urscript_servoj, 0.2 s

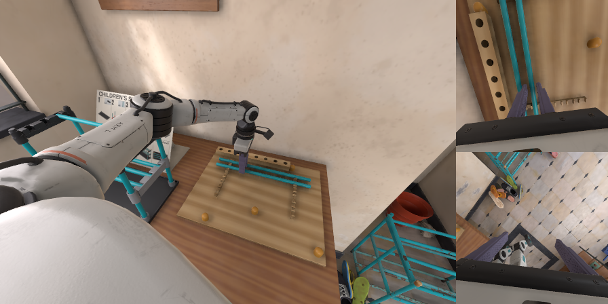R joints 30 107 -17 123 -70 93 -118, 300 -420 266, 0 0 -100, -57 -82 0, 128. L joints 81 38 -99 56 92 -74 -52, 586 350 40, 0 0 -100, -93 -36 0, 25. Torso joints 394. Base. Head 40 40. Camera 135 55 573, 59 49 -64, 64 -77 0
servoj([0.5156, 1.8694, -0.2948, 2.1504, -1.2218, 1.6201, -2.0646]) # right
rq_move(0) # right
servoj([1.4211, 0.6686, -1.7233, 0.9698, 1.6104, -1.2983, -0.8992]) # left
rq_move(206) # left
set_torso([0.394])
set_base([0.000, 0.000, 0.0000])
set_head([0.6986, 0.6964])

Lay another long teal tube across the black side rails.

servoj([1.4026, 0.6614, -1.7208, 0.9559, 1.6056, -1.2821, -0.9047]) # left
set_head([0.6964, 0.6964])
